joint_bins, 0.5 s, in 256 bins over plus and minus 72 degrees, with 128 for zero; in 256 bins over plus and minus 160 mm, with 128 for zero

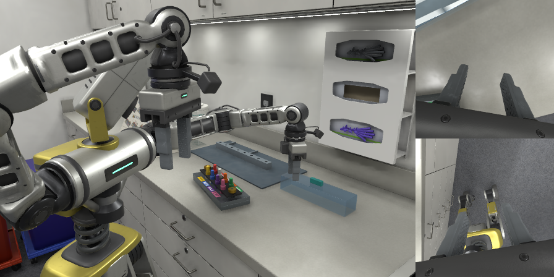R joints 151 27 -114 83 141 -105 52, 370 -135 406, 0 0 -100, 0 -100 0, 47. L joints 87 74 -75 87 88 -102 41, 431 460 141, 0 0 -100, 48 -88 0, 46. Torso joints 447. Base. Camera 677 -579 610, -46 83 -31, 88 47 -4

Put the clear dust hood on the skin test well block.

128 128 128 128 128 128 128 108 129 121 129 102 122 127 73 108 128 128 128 128
